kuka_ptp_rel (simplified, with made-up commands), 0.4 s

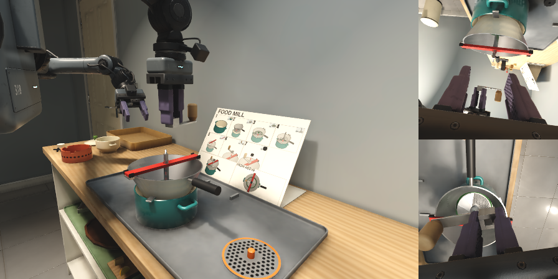R joints 129 25 -105 125 -71 30 69, 354 -78 300, 0 0 -100, -85 -53 0, 21. L joints 118 98 -120 135 -46 35 57, 325 222 264, 7 -85 -53, 100 8 0, 50. Torso joints 566. Base. Camera 203 -573 381, 43 87 -24, 90 -44 2

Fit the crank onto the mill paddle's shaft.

R: PTP_REL {A1 1.82, A2 -10.09, A3 -0.21, A4 -7.80, A5 3.82, A6 3.10, A7 -32.67}
R: GRIP(0.5)
L: PTP_REL {A1 0.11, A2 0.13, A3 0.15, A4 0.10, A5 -0.18, A6 0.10, A7 0.11}
SET_torso({t1 -0.9})
